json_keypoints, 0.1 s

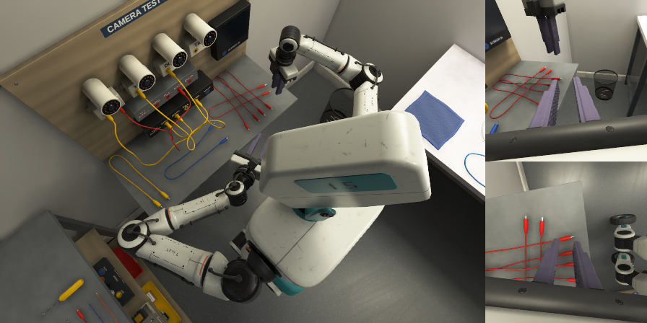R 455 -359 128, -1 0 -100, -95 31 1, 24. L 320 -136 174, 35 -87 -35, -93 -38 0, 26. Base. Camera 107 223 1038, 22 -27 -94, -69 -72 4
{"right": {"points": [455.2, -359.4, 248.1, 475.7, -365.9, 127.9, 433.5, -352.2, 128.2]}, "left": {"points": [277.2, -31.5, 215.4, 298.3, -144.5, 173.8, 341.1, -127.1, 174.0]}, "base": [0.0, 0.0, 0.000]}

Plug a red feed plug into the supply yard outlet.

{"right": {"points": [463.1, -365.3, 244.1, 483.5, -371.8, 123.9, 441.4, -358.1, 124.2]}, "left": {"points": [274.1, -32.1, 205.5, 295.2, -145.1, 163.8, 338.0, -127.7, 164.0]}}
